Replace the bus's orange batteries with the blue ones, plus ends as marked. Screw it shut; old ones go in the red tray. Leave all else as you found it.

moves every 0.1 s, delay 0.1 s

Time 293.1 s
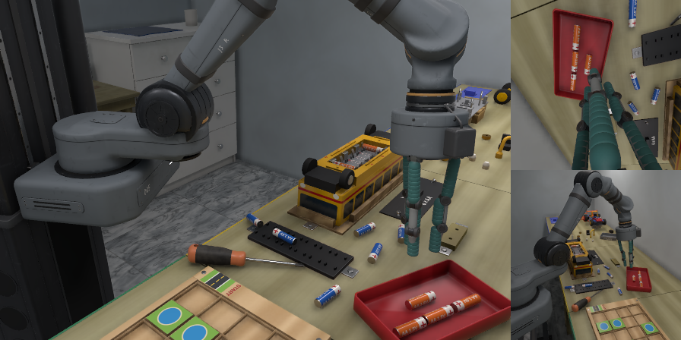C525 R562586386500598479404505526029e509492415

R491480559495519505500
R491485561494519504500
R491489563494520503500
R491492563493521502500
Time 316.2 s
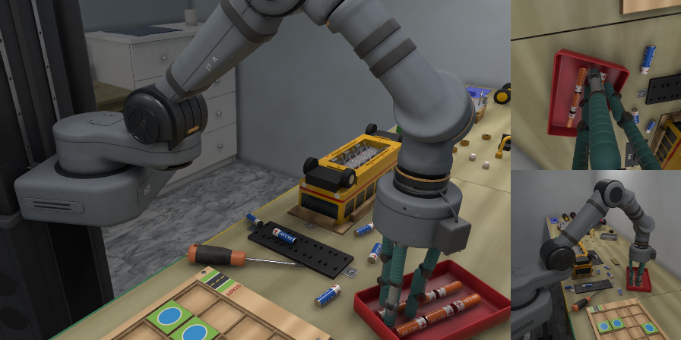C525 R552607366500600500400500508029e510499388

R502472526500509500500
R502474539500512500500
R503483551500515501500
R504491558500517501500
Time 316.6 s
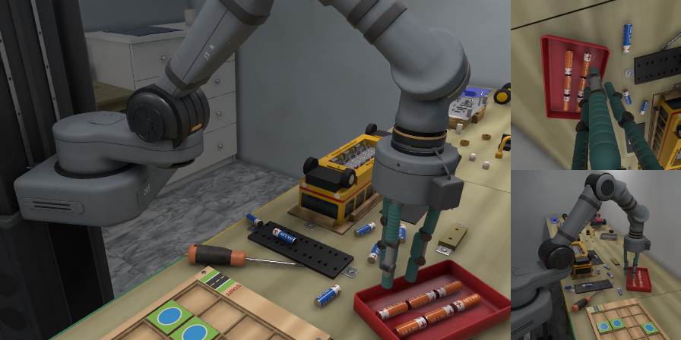C525 R553597376501600500402501520032e506493397

R503498555500516501500
R502502548500514500500
R502504533500511500500
R502504520500507500500
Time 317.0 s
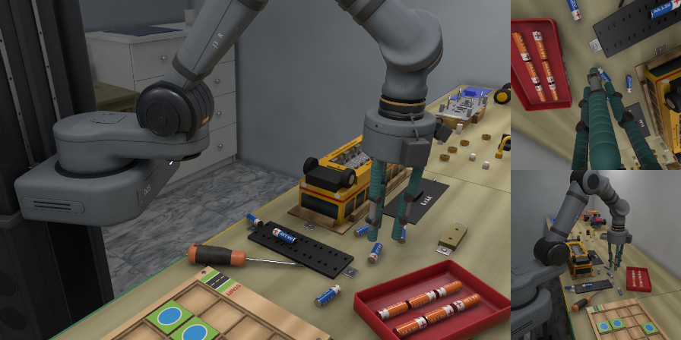C525 R554595399500600500409500542032e506490412

R501503509501504500500
hold
hold
R499507499
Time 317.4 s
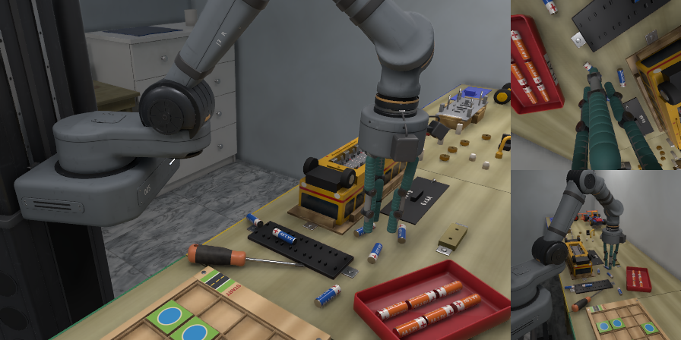C525 R554596405500600500413500549032e506490415

R498515499
R497522499
R498526499
R499523500
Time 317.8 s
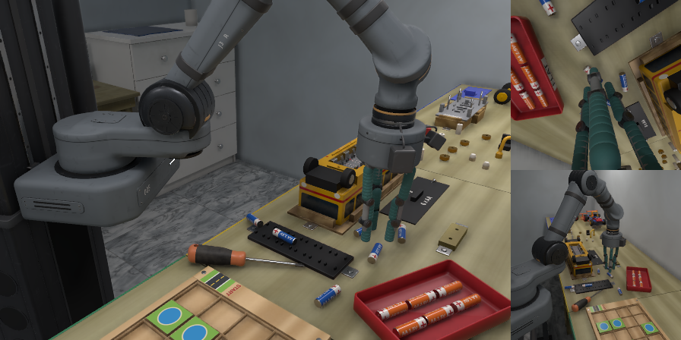C525 R554603404500600501413500549032e510493414

R499516500
R499509500
R500505500
hold
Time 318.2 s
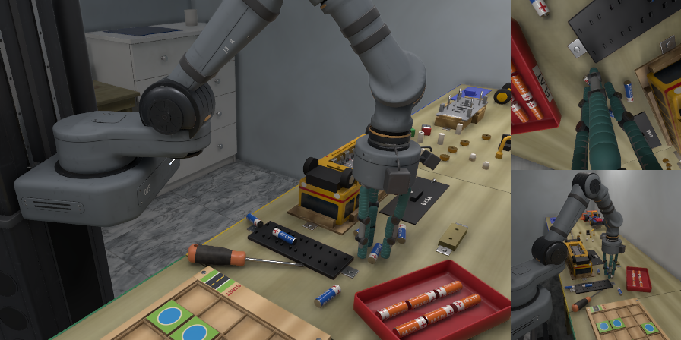C525 R553609404500600501413500548032e513495414

R500501500
R500500500499500500468
hold
hold
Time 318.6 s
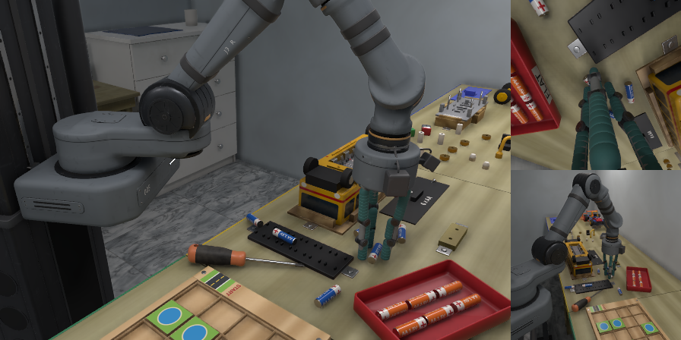C525 R553610404500600500413500549032e513495414

hold
hold
hold
hold
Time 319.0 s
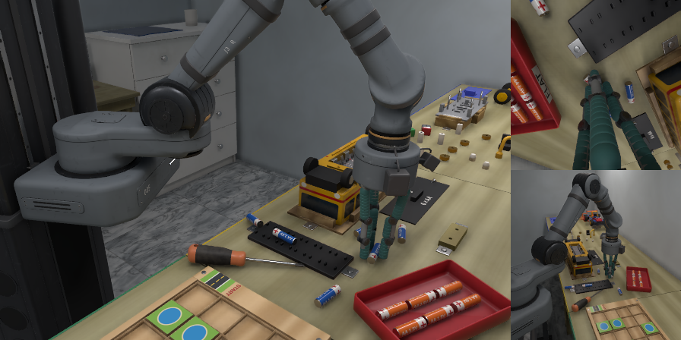C525 R554610404500600500413500548023e513495414

hold
R500499500
R500495500
R500490500
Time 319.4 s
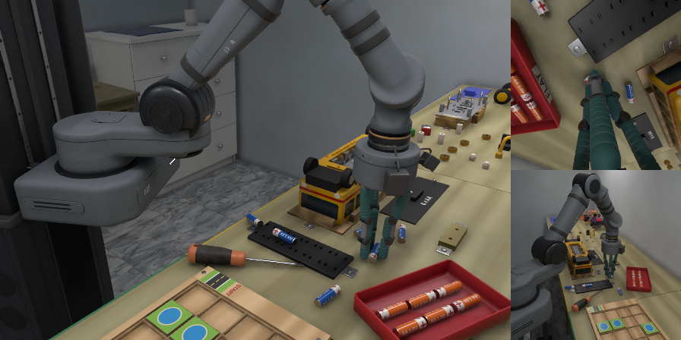C525 R554609404500600500413500548022e512494414

R500487500
R500488500
R500493500
hold
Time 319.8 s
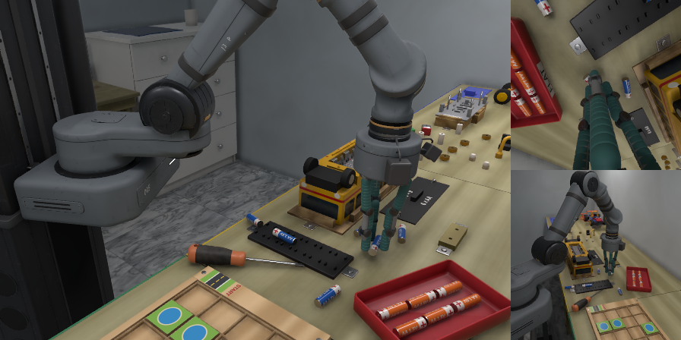C525 R554605404501600500412501548022e510493415

R500500500
hold
R500499500
R500493500501499500500e496498496
R500484502501497500500e491494497
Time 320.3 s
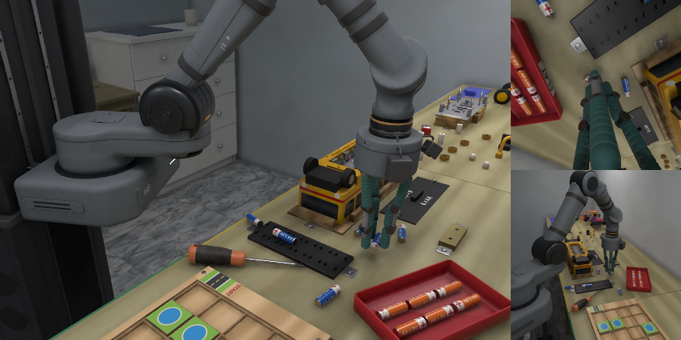C525 R554604404500600500412500548022e510492415

R502472508500493499500
R504462517500488498500
R506458529500482497500
R509460540501477497500
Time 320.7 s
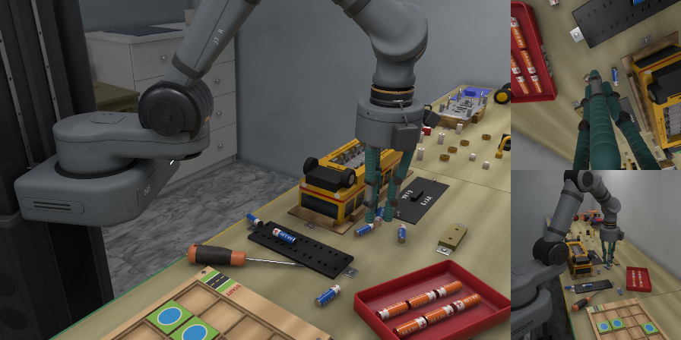C525 R555591409503600500407503536022e504488416

R511467551501473496500
R513474559501471495500
R514481563501471495500
R514486564501471495500
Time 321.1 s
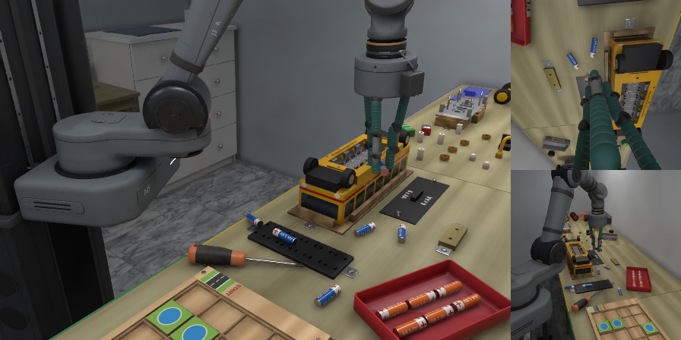C525 R560577432509600503400509497022e498485425

R514491564501471495500
R514494565501470494500
R514500563502469493500
R513505558502469493500
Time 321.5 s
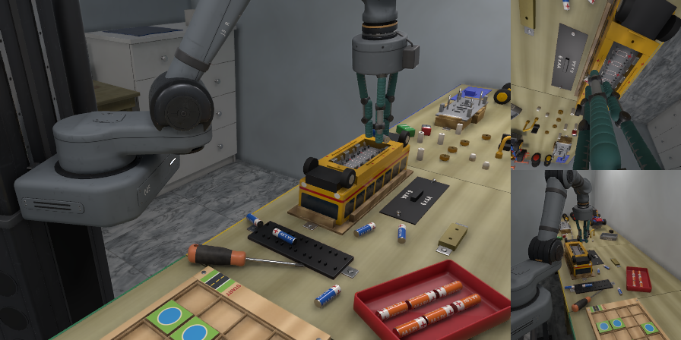C525 R566573460514599508413516454022e500486437

R511511546502473494500
R508515533502478495500
R505515518501487496500
R502512506501494498500
